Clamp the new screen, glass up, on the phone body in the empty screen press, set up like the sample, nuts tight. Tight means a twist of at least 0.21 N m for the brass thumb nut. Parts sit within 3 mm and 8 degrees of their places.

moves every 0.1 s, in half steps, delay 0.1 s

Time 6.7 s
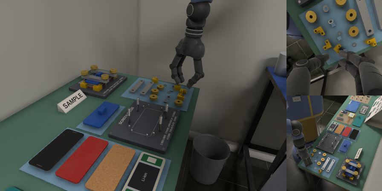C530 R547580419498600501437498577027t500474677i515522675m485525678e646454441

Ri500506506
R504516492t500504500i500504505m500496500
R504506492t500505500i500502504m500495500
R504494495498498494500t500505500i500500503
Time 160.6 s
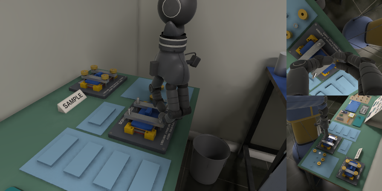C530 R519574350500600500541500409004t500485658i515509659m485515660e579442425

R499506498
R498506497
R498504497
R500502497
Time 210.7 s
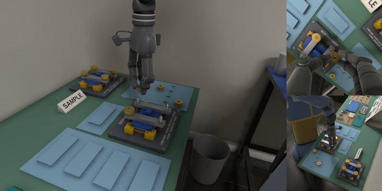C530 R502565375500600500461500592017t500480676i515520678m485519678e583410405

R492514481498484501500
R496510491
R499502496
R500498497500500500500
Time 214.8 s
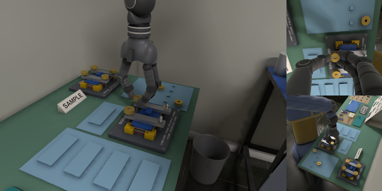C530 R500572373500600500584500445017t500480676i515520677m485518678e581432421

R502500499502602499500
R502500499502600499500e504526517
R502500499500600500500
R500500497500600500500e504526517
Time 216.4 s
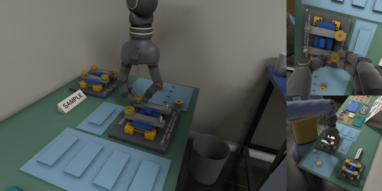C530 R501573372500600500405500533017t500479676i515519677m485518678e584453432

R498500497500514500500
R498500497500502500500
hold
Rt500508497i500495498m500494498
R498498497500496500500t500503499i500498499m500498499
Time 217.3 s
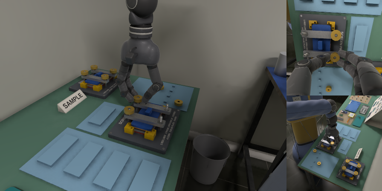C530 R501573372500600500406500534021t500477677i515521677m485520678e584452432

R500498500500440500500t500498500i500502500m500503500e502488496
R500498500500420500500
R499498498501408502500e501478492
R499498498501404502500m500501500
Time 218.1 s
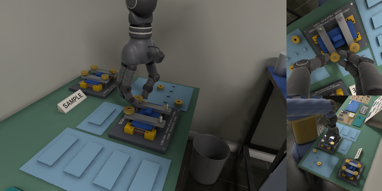C530 R501573373500600500434500425027t500474677i515524678m485524678e583444428

R499498498500402500500e499480488
R497498500501404502500
R496498498501404502500
R498498497500402500500e496478488
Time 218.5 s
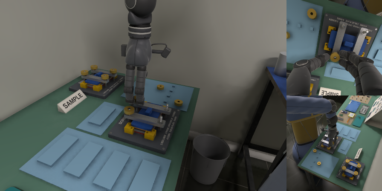C530 R500573373500600500500500400028t500474677i515524678m485525678e582439425

R498498497500402500500
R498498497500402500500
R498498497500402500500e495478486
R498496497501404502500
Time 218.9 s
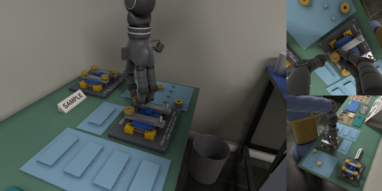C530 R500573373500600500567500425028t500474677i515524678m485525678e581434422

R499496496501404502500e497476485
R499498496500404500500
R499498496500402500500e497478485
R499500496500402500500
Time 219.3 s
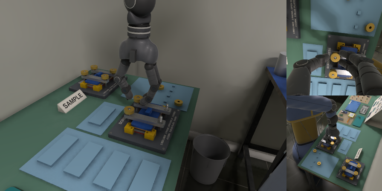C530 R500573373500600500599500488028t500474677i515524678m485525678e580429418

R499496496500402500500e494478482
R502498496500402500500
R502498496498402501500e498478484
R499498496498402501500
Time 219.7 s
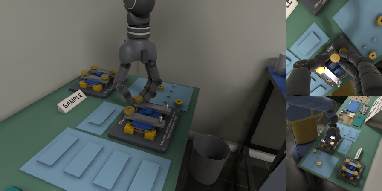C530 R500573372500600500582500557028t500474677i515524678m485525678e579423414

R500498497500404500500
R500498497501404502500e495478479
R502496499501402502500
R502496496500402500500
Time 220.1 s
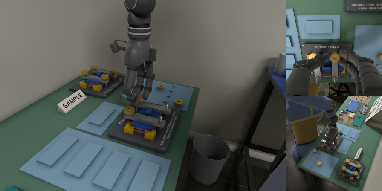C530 R500573372500600500524500597028t500474677i515524678m485525678e578418409

R500498497500402500500e493480480
R502500499500406500500
R500498497500416500500
R502496499500436500500e497486485
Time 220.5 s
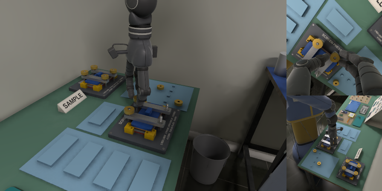C530 R501573372500600500463500593028t500474677i515524678m485525678e576414406

R500498497500464500500
R499498498
hold
hold
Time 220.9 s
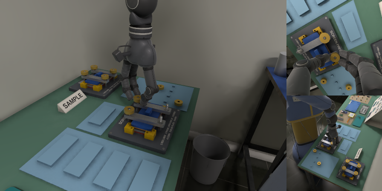C530 R501573372500600500436500577028t500474677i515524678m485525678e576412403

Rt500505500i500495500m500496500
hold
Rt500505500i500494500m500496500
Rt500499500i500494500m500496501
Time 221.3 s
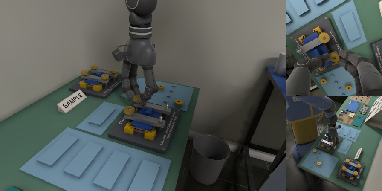C530 R501573372500600500437500577022t500477677i515521678m485522678e576412403

Ri500499499m500496500
Rt500505499i500497499m500499500
Rt500511497i500495498m500497498
Rt500513496i500493498m500495498
R500498497500508500500t500510497m500495498
R499498498500534500500t500510496i500492497m500494497
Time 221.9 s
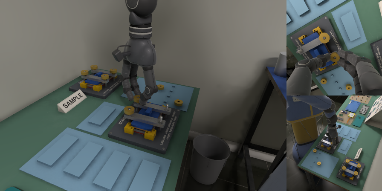C530 R501573372500600500437500577019t500478677i515519678m485520678e576412403

R496498498500562500500t500510496
R496498498500584500500t500511496i500492497m500494498e503522522
R496498498500596500500t500512495i500492497m500494498
R496498498502598499500
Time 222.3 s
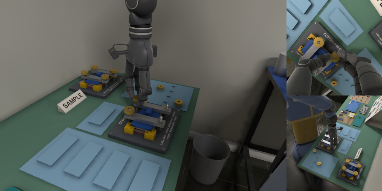C530 R501573372500600500481500598018t500479677i515518678m485519677e577416408

R496498498502598499500e505528524
R496498498500600500500
R497498500500600500500e507526524
R496498501500600500500
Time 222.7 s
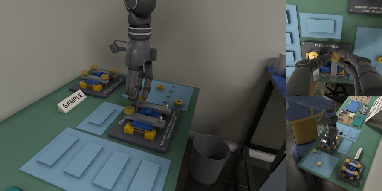C530 R500573372500600500552500586017t500479676i515519678m485520677e579422413

R497498500502598499500
R497498500500598500500e508528521
R497498500500600500500
R498496501500598500500
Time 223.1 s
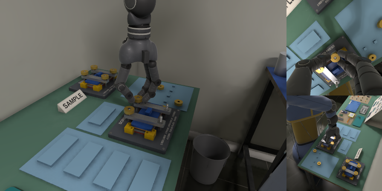C530 R500573372500600500596500529017t500480676i515519678m485520677e580427417

R498498501499598498500e504528519
R500498500499598498500
R499498498502598499500
R499498498502598499500e506524518
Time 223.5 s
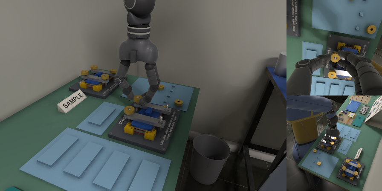C530 R500573373500600499591500458017t500480676i515519678m485520677e581433421

R499498498500600500500t500510497i500490497m500492498
R500498497500600500500e507526517
R500498497500600500500
R500498497502598499500
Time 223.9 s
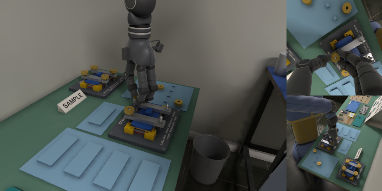C530 R500573373500600500539500408017t500480676i515519678m485520678e582438425

R500498497502598499500e503524515
R499498496500598500500
R499498496500598500500e505524514
R499498496499600498500
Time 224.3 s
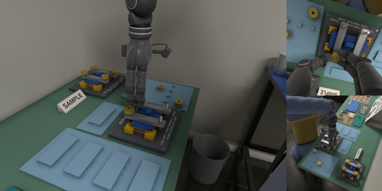C530 R501573373500600500468500405017t500480676i515519678m485519677e583443428

R498498497500598500500e504524512
R498498497500598500500
R499498496500600500500e503524510
R498498497500600500500
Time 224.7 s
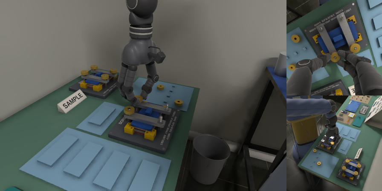C530 R501573373500600500413500451017t500479677i515518678m485519677e584448430

R497498495500598500500e503522510
R497498495500592500500
R498498497500582500500
R498498497500562500500
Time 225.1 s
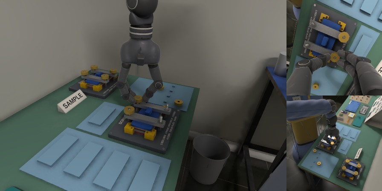C530 R501573372500600500401500511017t500479677i515518678m485519677e584451431

R498498497500530500500e500502500
hold
R498498497500500500500
hold
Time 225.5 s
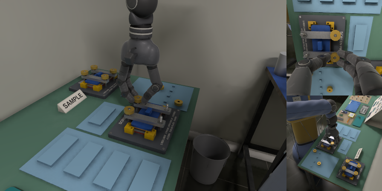C530 R501573372500600500408500539017t500479677i515518678m485519677e584452432

R499498498
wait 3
R499498498500496500500t500508497i500495498m500496498
R498498497500494500500t500502500i500499500m500499500
R498498497502490499500t500499500i500501500m500501500
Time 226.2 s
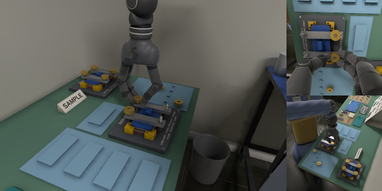C530 R501573372500600500407500538017t500478677i515518678m485519677e584452432

R499498498502484499500t500498500i500502500m500503500
R499498498500462500500t500497500i500504500m500504500
R499498498501440502500t500497500i500504500m500504500
R499498498501420502500t500497499m500503500e504482495
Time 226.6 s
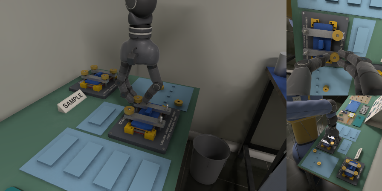C530 R501573372500600500402500518024t500475677i515521678m485522677e583451431

R499498498500408500500m500501500
R499498498500404500500t500500499i500502500e501480492
R499498498500402500500m500501500
R500498500500402500500
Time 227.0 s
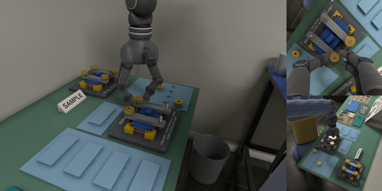C530 R501573373500600500412500453028t500473676i515524678m485524677e583446429

R497498500500402500500e500480493
R497498500500402500500
R499496498500404500500e500478490
R498498497500404500500
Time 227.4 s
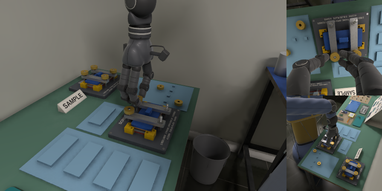C530 R500573373500600500457500410029t500473676i515524678m485524678e583443427

R498498497501402502500e499478488
R496498498501402502500
R498496497500402500500e496478488
R498498497500402500500
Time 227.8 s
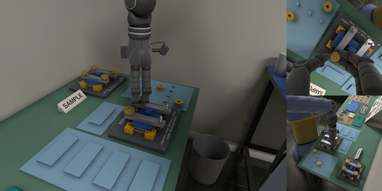C530 R500573373500600500527500404029t500473676i515524678m485524678e582438424

R498498497498404501500e498478487
R499498496500402500500
R499498496501402502500
R499498496501404502500e498480487
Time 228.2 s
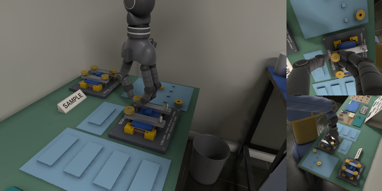C530 R500573373500600500584500446029t500473676i515525678m485524678e581432421

R500498497500404500500
R499498496500402500500e496478483
R499498496500402500500
R499498496500404500500e496478483
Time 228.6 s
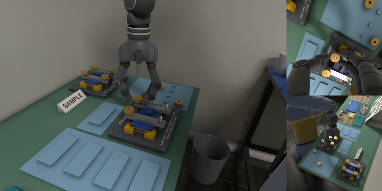C530 R500573372500600500597500524029t500473676i515525678m485524678e579426416

R500498497498404501500
R500496497498402501500e497476482
R502498496500402500500
R501498494501402502500
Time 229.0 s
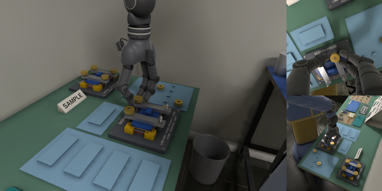C530 R500573372500600500557500582029t500473676i515525678m485524678e578421412

R500498497501404502500e496480481
R502496499500404500500
R502496499500402500500e494478477
R502498499500406500500
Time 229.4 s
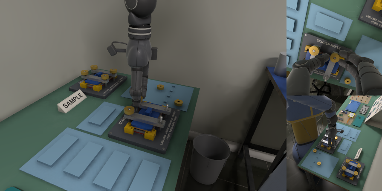C530 R500573372500600500489500599029t500473676i515525678m485524678e577416407

R500498497500416500500
R500498497500434500500e497486485
R499498498500464500500
R499498498500488500500
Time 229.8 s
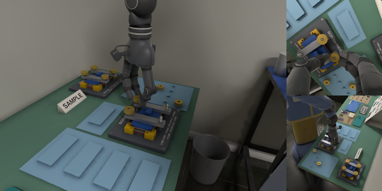C530 R501573372500600500438500579029t500473676i515525678m485524678e576412403

hold
hold
Rt500504501i500495500m500496501
hold
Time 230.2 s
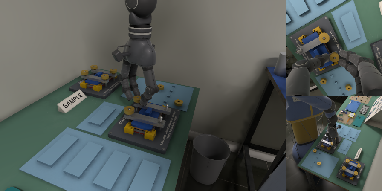C530 R501573372500600500436500577028t500474676i515525678m485524678e576412403

Rt500504500i500495500m500496500
Rt500499500i500494500m500494500
Ri500499500m500494500
Rt500504499i500498499m500498499
Rt500510497i500495498m500496498
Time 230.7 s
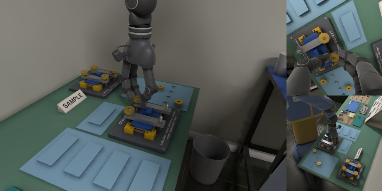C530 R501573372500600500437500577022t500474677i515519679m485519679e576412403

Rt500514496i500493497m500494497
R500498497500510500500t500510497i500494498m500495498
R500498497500536500500m500494498
R499498498500562500500
R499498498500582500500t500509497i500493498e505522524
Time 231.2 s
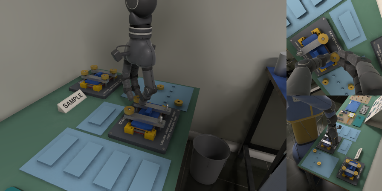C530 R501573372500600500451500587020t500478677i515519678m485520678e577414406

R498498497500594500500t500511496i500492497m500492497
R498498497502598499500t500512496i500491497m500491497e505526524
R498498497500598500500
R498498497500598500500e506526523
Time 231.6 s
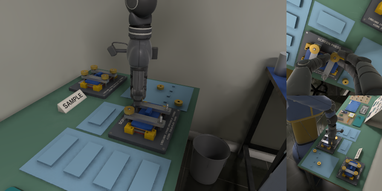C530 R500573372500600500517500598019t500478677i515519678m485520678e578419411

R497498500499600498500
R497498500499600498500e503526522
R499498498502600499500
R498498497502598499500
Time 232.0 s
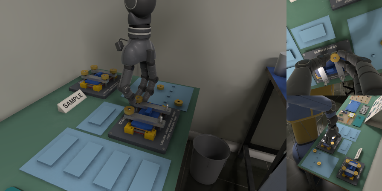C530 R500573372500600499573501568019t500478677i515519678m485520678e579423414

R497498500500598500500e506530523
R499498498500598500500
R499498498500598500500e507528520
R499498498500598500500
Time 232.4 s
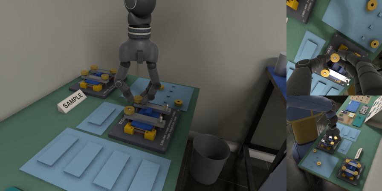C530 R500573373500600500600500493019t500478677i515519678m485520678e581430419

R499498498500600500500e506526518
R499498498499600498500
R499498498499598498500
R499498498502598499500e504526517
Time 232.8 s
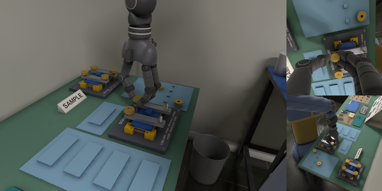C530 R500573373500600500575500434019t500478677i515519678m485520678e581434422

R500498497502598499500
R500498497502598499500e502524513
R500498497500598500500
R500498497500600500500e506524515
